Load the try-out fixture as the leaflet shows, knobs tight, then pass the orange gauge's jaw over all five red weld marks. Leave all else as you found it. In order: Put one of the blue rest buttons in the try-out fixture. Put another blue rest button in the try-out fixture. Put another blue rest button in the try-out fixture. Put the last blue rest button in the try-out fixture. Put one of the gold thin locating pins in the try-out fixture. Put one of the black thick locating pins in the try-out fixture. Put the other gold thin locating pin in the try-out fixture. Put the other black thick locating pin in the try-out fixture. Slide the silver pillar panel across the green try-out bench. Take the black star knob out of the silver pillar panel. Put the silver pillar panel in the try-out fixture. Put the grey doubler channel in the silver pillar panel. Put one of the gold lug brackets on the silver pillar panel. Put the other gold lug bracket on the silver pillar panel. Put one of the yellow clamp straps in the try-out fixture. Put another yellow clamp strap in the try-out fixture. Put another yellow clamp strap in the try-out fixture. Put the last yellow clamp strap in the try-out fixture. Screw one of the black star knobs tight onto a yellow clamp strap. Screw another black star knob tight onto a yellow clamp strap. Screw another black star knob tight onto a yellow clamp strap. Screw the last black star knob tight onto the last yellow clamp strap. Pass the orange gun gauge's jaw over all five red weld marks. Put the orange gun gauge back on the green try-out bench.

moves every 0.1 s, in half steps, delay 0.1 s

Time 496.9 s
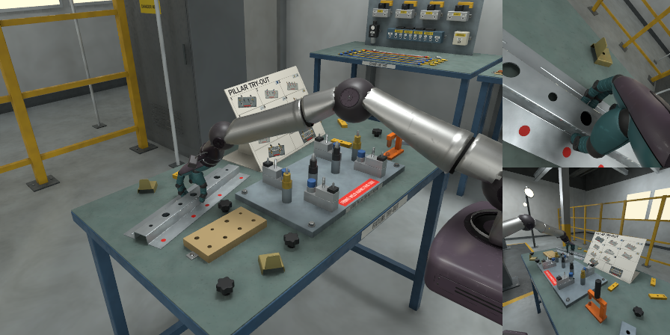C527 R452650501500600500414500550045t515518624i524577625m506578625r490540566l479539560e556567461

Rt500498500i500495500m500495500
Ri500501500m500499500
Rt501512499i499495499m500496499r500500498l500500499
Rt502524495i499489498m499490497r500500497l500500497
Rt502531492i499484497m499486496r500500497l501500497
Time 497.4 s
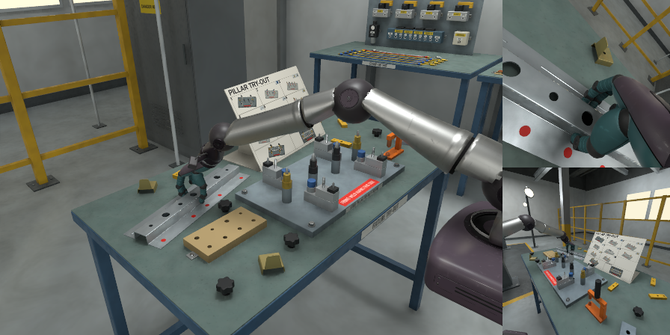C527 R452650501500600500414500550041t515519624i524576625m506576625r490540565l479539558e556568461

Rm499486496r500500497
Rt503530492i498483497m500484496r500500497l501501498
Rr500500497l501500498
Rt503530491r500500497l500500498
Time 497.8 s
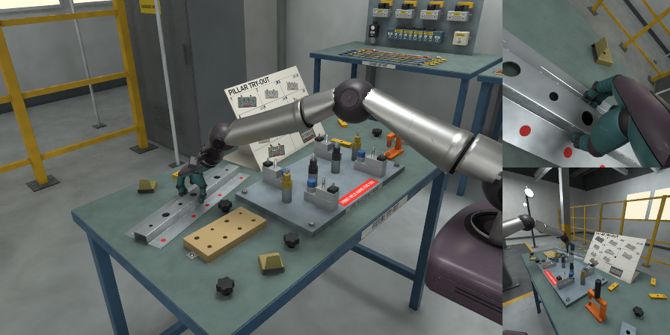C527 R452650501500600500414500550040t515520624i523575625m506575625r490540561l479540555e556568461

Rr500500497l500500498
hold
R504498500m499485495r500501498l500501498
R504496500
R504494500
R504492502t502530491r499501499l500501499
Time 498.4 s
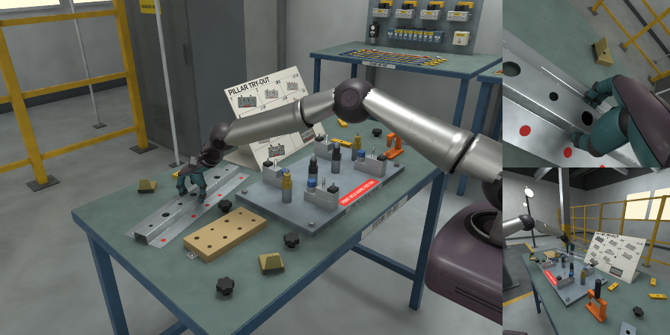C527 R452650501500600500414500550040t515520624i523575625m506575625r490541557l478541552e556567461

hold
R504490502
R504488500r500501499
hold
R503486499
R503484499
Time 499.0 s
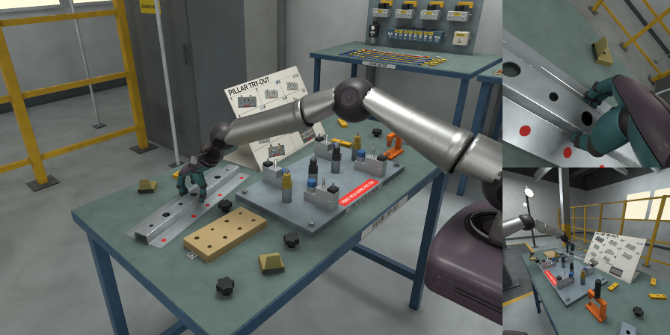C527 R452650501500600500414500550040t515520624i523575626m506575625r490542556l478542551e556567461

R502482501
R502480501
R502478501
R503478499
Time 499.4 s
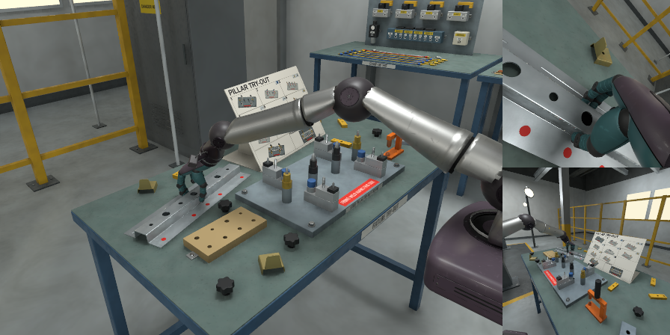C527 R452648502500600500414500550040t515520624i523575626m506575625r490542556l478542551e556566461

R503480499
R503474499
R503474499
R503476499
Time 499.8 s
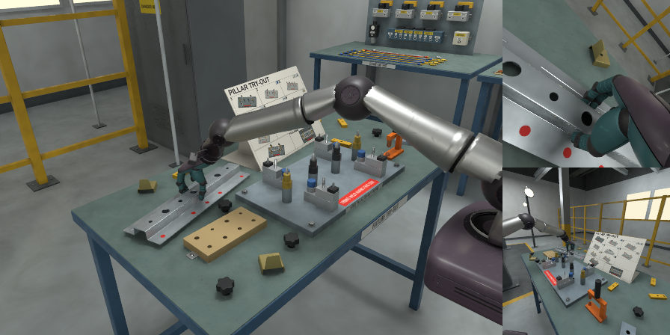C527 R452646502500600500414500550040t515520624i523575626m506575625r490542556l478542551e557565461

R503482499
R503486499
hold
hold
hold
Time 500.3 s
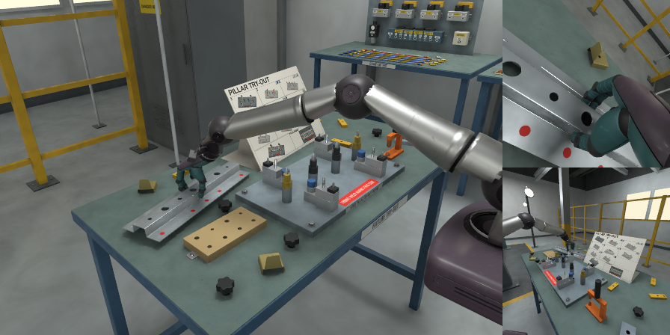C527 R452645502500600500414500550040t515520624i523575626m506575625r490542556l478542551e557565461

hold
hold
R504488500
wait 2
R503486499
R503482499
R503474499
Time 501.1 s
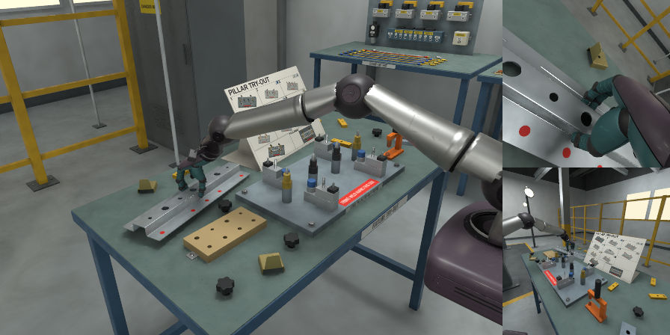C527 R452645502500600500414500550040t515520624i523574626m506574625r490542556l478542551e557565461

R503466499
R504458500
R504450500500502500500
R505444498
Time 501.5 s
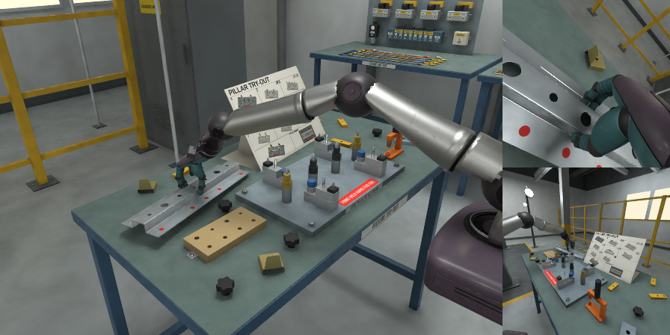C527 R452641502500600500414500550040t515520624i523574626m506574625r490542556l478542551e557563460

R504436497500504500500t501530490r500501499
R505430496500506500500
R506426497502508501500
R512424491502508501500
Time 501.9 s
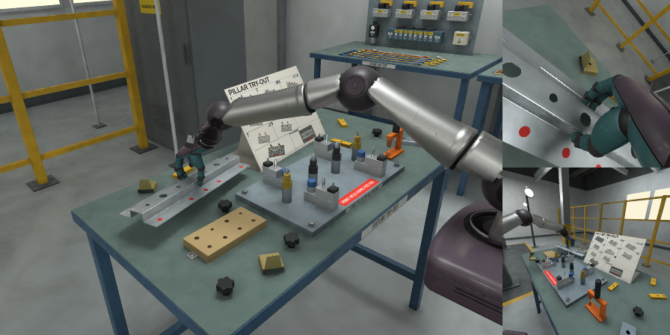C527 R452633501500600500415500552039t514520624i523574626m506574625r490543556l478542551e558558459

R519422486502508501500
R532422479500510500500
R545422477501512498500
R561426476501512498500e546424479
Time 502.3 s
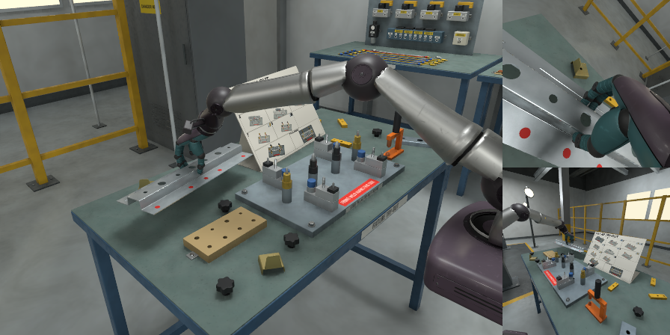C527 R455622499500600501417500556039t514520624i523574626m506574625r490543556l478542551e562549455

R575430480503512499500
R590436481503512499500
R604442484503512499500
R618450489500512500500
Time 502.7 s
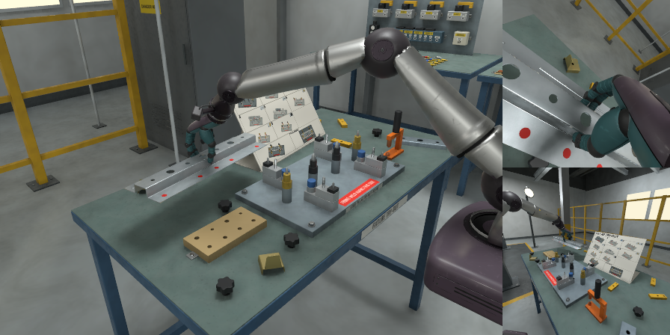C527 R466613496500600502421499562039t514520624i523574626m506574625r490543556l478542551e572535451

R629458493500512500500t503530491
R637468500500512500500
R644476504501510498500
R648484509501510498500
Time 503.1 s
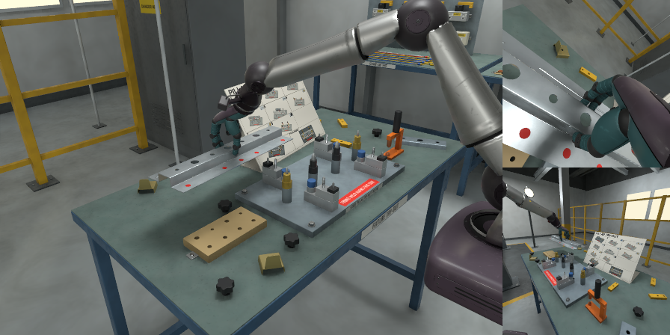C527 R485608495500600502426499567039t514520624i523574626m506574625r490543556l478542551e586522445

R652488515501508498500
R652492522
R649492527501504498500
R644492533
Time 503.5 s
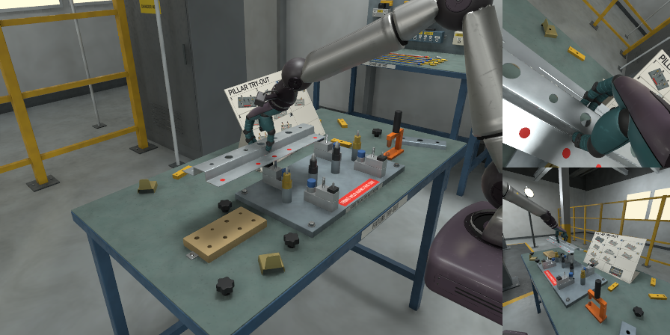C527 R509607498501600503428499570039t514520624i523574626m506574625r490543556l478542551e601515440

R637492537
R629496544500502500500e573488497
R620502548
R606508552
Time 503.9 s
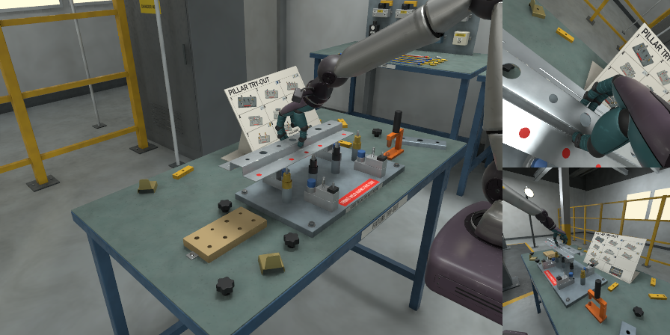C527 R530608504501600503429499571039t514520624i523574626m506574625r490543556l478542551e612512438

R593512556
R579516555
R567518553t504530491
R555520549
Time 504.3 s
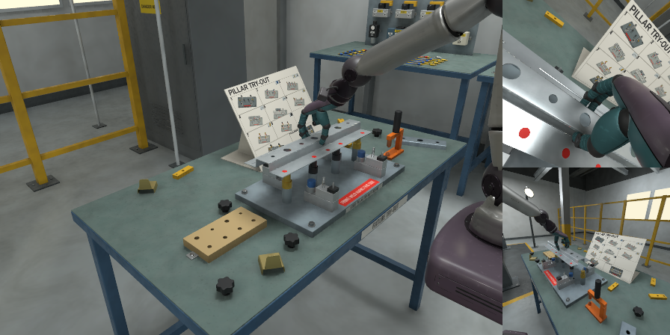C527 R544611513501600503429499571039t514520624i523574626m506574625r490543556l478542551e619513442

R546518541
R535516531
R529512523
R517506514
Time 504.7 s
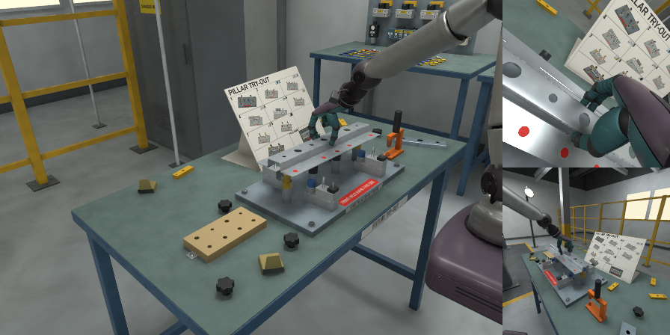C527 R551615520501600503429499571039t515520624i523574626m506574625r490543556l478542551e622515447

R510502508
hold
R504508497t502520493i499488497m500489497
Rt501508498i500492498m500493499
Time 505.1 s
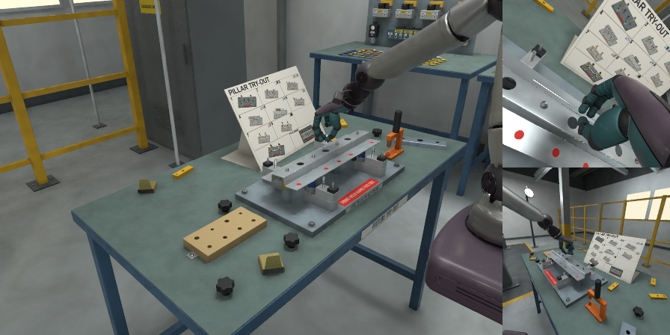C527 R552615522501600503429498571000t518548616i522559622m506560620r490543556l478542551e623515448

Rt498484508i502504503m501504505r500497510l501498508
Rt498485508i502503503m501504505
Rt498489506i501501502m501502504r500499508
R501498498t499500502i500497501m500497501
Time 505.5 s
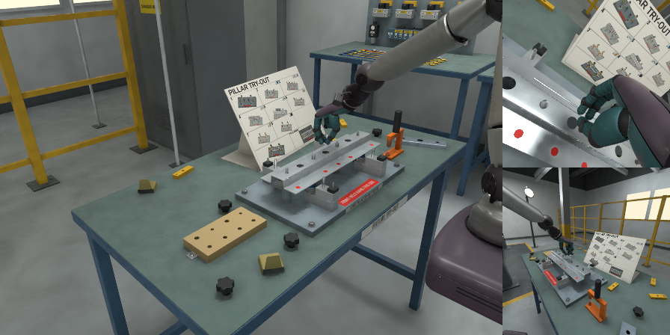C527 R552617522501600503429498571009t516537623i524561625m506561625r490540565l479539558e623516448

Rt500504501i500495500m500495500
Rt500505500i500494500m500495500
R503498499t500501500i500498500m499500500
R519496511500506500500t500483500i500513500m500515500
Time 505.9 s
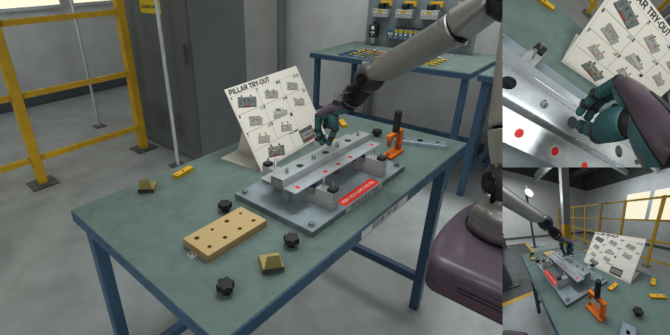C527 R552617522501600503429499571000t515540624i524556626m507555625r490540566l479540559e623516448

R544492529500514500500t500470500i501529500m500523500
R580486553500526500500t500469500i500526500m500525500
R611482577499536502500i499519499m500519499
R634480592499544502500i499508499m500511499
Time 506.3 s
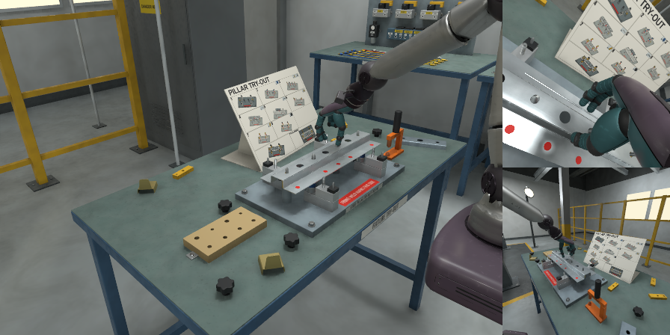C527 R559616527501600503436499576056t515510625i524582626m506581626r490540566l479540559e625515448

R645478598499548502500m500505500
R648478600500550500500
R650476601500550500500
R650476601500550500500
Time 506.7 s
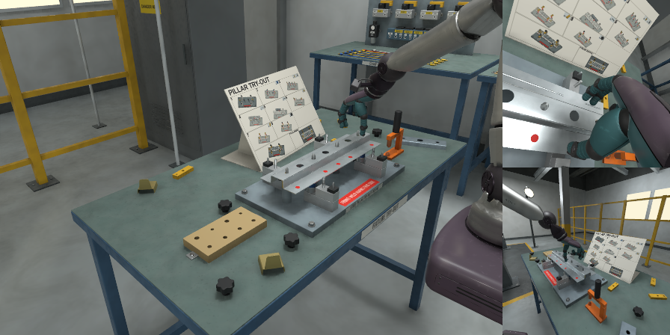C527 R581612542501600502457499590068t515505625i524588625m506589625r490540566l479540559e627516449

R650476601500550500500
R650476601500550500500
R648476600500550500500e512530548
R648476600500550500500
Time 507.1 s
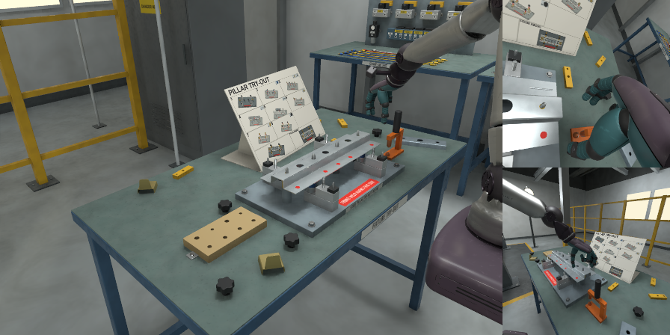C527 R605609559501600501483499599068t515505625i524588625m506589625r490540566l479540559e628520455

R648476600500550500500
R640480593500546500500
R626488586500542500500
R610500574500536500500
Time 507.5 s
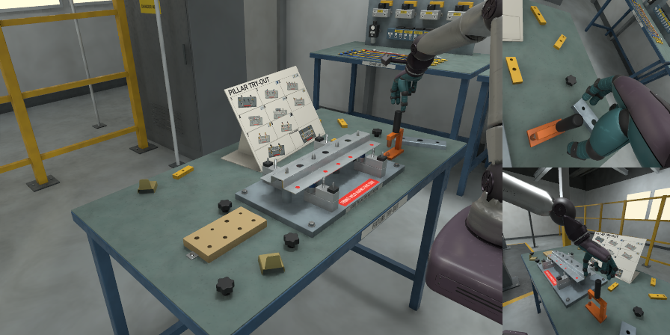C527 R627606575500600500509500600068t515505625i524588625m506589625r490540566l479540559e631527464

R597512565502534501500
R587530557503530499500
R581546552503528499500
R571566546501524498500
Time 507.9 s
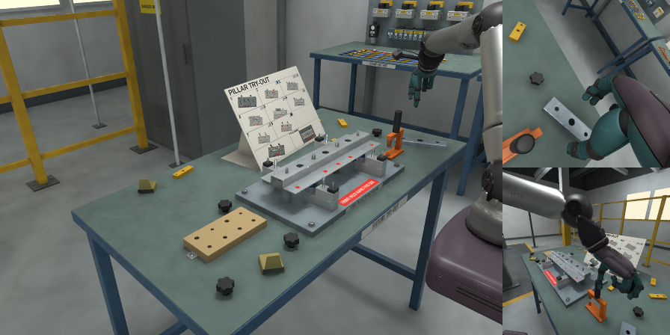C527 R643608586500600500527500596068t515505625i524588625m506589625r490540566l479540559e632536474

R558582539500520500500
R545598530500514500500
R534608521500512500500
R523612513
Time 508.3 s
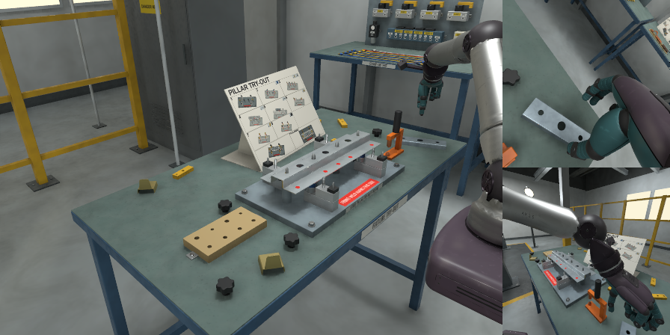C527 R652622592500600499537501593068t515505625i524588625m506589625r490540566l479540559e634546482

R514608508
R506582501503502499500
R503548499
hold
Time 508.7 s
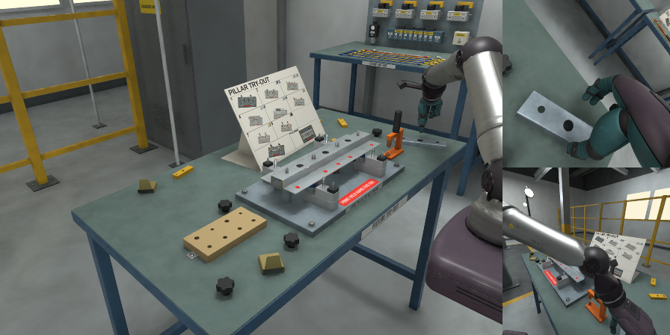C527 R654638594500600499540501592068t515505625i524588625m506589625r490540566l479540559e633553486

hold
hold
hold
hold
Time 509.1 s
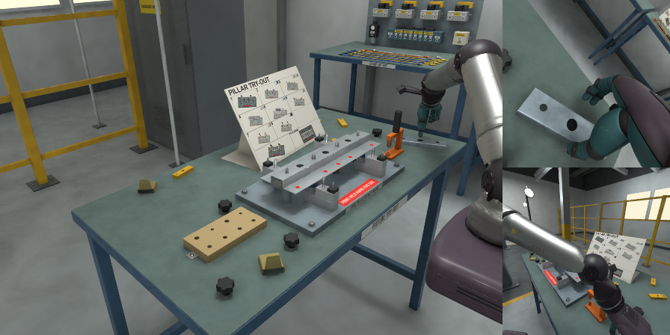C527 R654639594500600500540500592068t515505625i524588625m506589625r490540566l479540559e633554486

hold
R500498496
R498498495
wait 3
R500520496t500502500i500497500m500498500
R502540496t500503500
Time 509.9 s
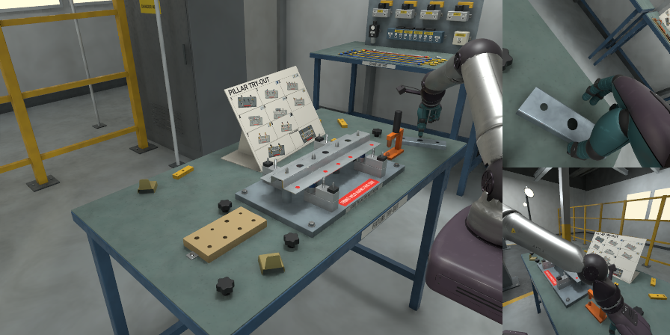C527 R654639594500600500540500592068t515505625i524588625m506589625r490540566l479540559e633553486

R502558496t500510500i500494501m500495500r500500498l500500499
R504558497500502500500t500502500i500498500m500499500r499500500l500499500
R502544496t500508500i500495500m500495500r500500499l500500499
R501526498t500503500i500495500m500495500r500500501l500500501
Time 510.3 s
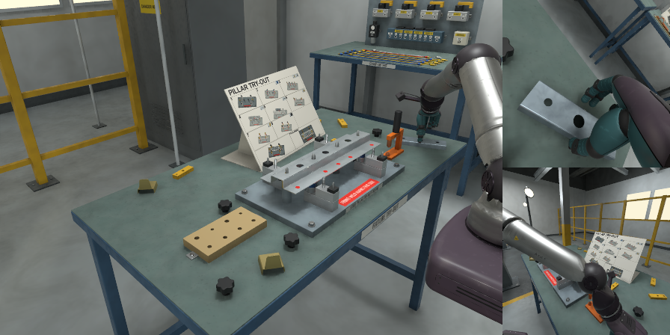C527 R655648594500600500540500591058t515511625i523583625m506585625r490540565l479539559e633558488

R501510498i500495500m500495500
Rt500503500i500499500m500495500
Ri500501500m500495500
Rt500500499i500499500m500499500
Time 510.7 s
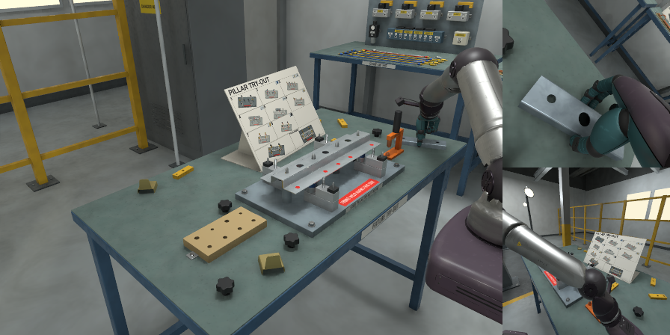C527 R655650594500600500541500591049t515515624i524580626m506579626r490540566l479539560e633559489

Rt500508499i500494500m500496499r500500499l500500499
Rt501516497i499491499m500492498r500500497l500500497
Rt501522496i499489498m500489497l501500497
Rr500500497
Rt501522495i499488498m500488497r500500497l501501498
Rt501522496l501500498
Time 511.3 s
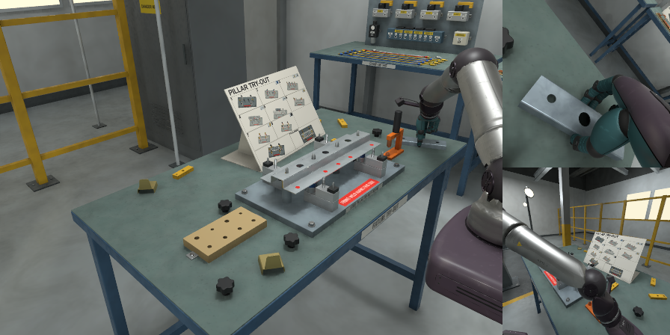C527 R655650594500600500541500591046t515517624i523578625m507578625r490540561l479540556e633559489

R499494497r500500497l500500498
R499466497l500500498e509484491
R497430496500498500500r500501497l500500498
R496386495
R490358490500496500500r500501498l500501498
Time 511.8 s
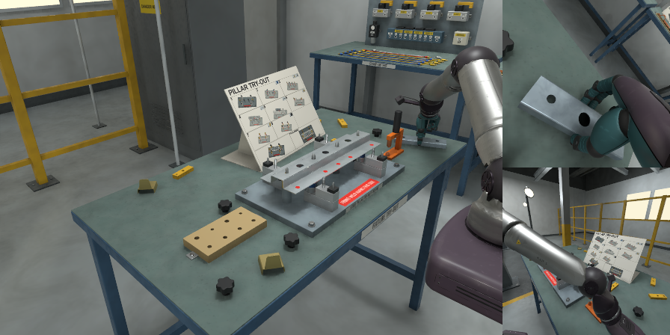C527 R654645594500600500541500591046t515517624i524578625m507578625r490541558l479540553e634555487

R483348486500494500500
R477350480500492500500
R470364476500490500500t502522496r499501499l500501499
R464380474500488500500
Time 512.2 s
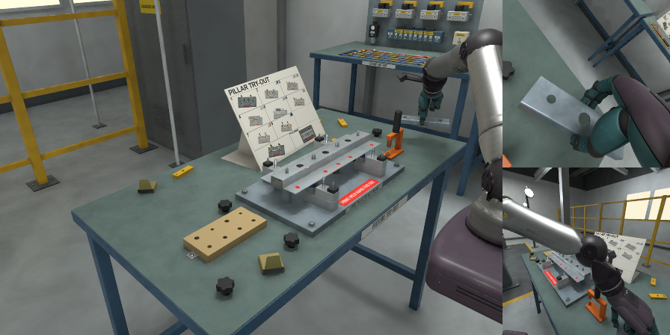C527 R652622592500600500538500593046t515517624i524578625m507578625r490541557l478541552e633543480

R455394466500486500500
R449406460500482500500t502522495r500502499
R440420456500480500500
R435434453500478500500
